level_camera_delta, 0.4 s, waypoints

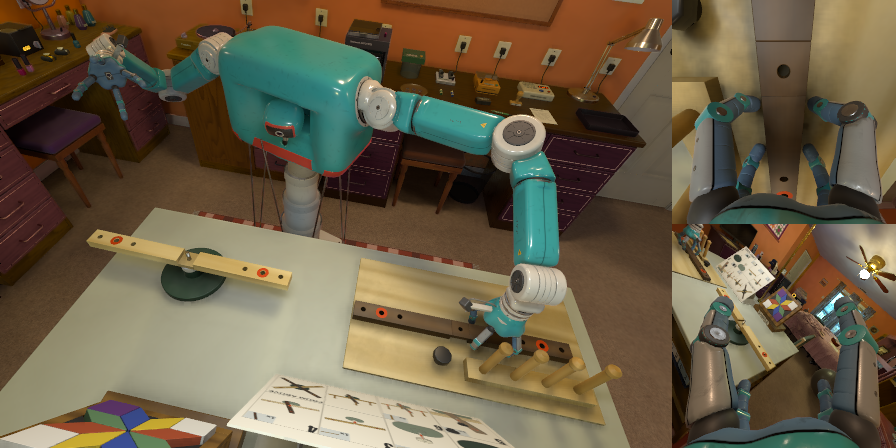R -518 395 785, 43 7 -90, -90 8 -43, 126, tips 0 -73 123, 72 0 123, 0 72 123, -72 0 123. L 400 684 331, 0 100 1, -57 -1 82, 70, tips 0 42 123, 42 0 123, 0 -42 123, -42 0 123. Base. Camera 1510, 6 72 69, 100 -8 0

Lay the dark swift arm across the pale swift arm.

R499500500 L500500500500499500488t500493500i494500500m500506500r506500500 B500500500
